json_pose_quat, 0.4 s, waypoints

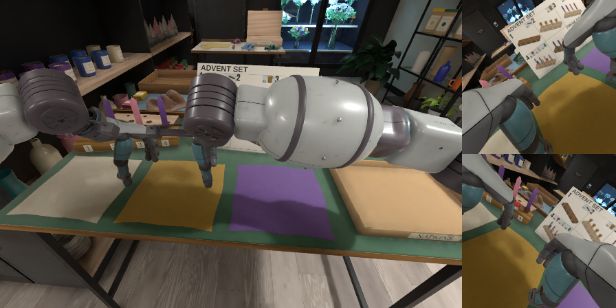R 667 96 82, -3 0 -100, 99 15 -3, 61, tips 21 18 153, 30 98 155, 6 99 154. L 669 282 81, -5 0 -100, -98 20 5, 89, tips 22 -5 153, 30 -113 155, 6 -114 154. Base. Head 4 37. Camera 264 6 446, 80 6 -60, 7 -100 0
{"right": {"position": [0.667, 0.096, 0.082], "rotation": [0.011, -0.652, -0.758, 0.010], "gripper": 0.061, "thumb": [0.021, 0.018, 0.153], "index": [0.030, 0.098, 0.155], "middle": [0.006, 0.099, 0.154]}, "left": {"position": [0.669, 0.282, 0.081], "rotation": [0.018, 0.631, -0.775, -0.016], "gripper": 0.089, "thumb": [0.022, -0.005, 0.153], "index": [0.030, -0.113, 0.155], "middle": [0.006, -0.114, 0.154]}, "base": [0.000, 0.000, 0.000], "head": [0.069, 0.647]}

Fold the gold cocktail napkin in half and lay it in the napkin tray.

{"right": {"position": [0.668, 0.095, 0.065], "rotation": [0.011, -0.655, -0.756, 0.009], "gripper": 0.067, "thumb": [0.022, 0.015, 0.153], "index": [0.030, 0.101, 0.155], "middle": [0.006, 0.101, 0.154]}, "left": {"position": [0.671, 0.281, 0.061], "rotation": [0.019, 0.629, -0.777, -0.015], "gripper": 0.074, "thumb": [0.022, -0.013, 0.153], "index": [0.030, -0.107, 0.155], "middle": [0.006, -0.106, 0.154]}, "head": [0.070, 0.646]}
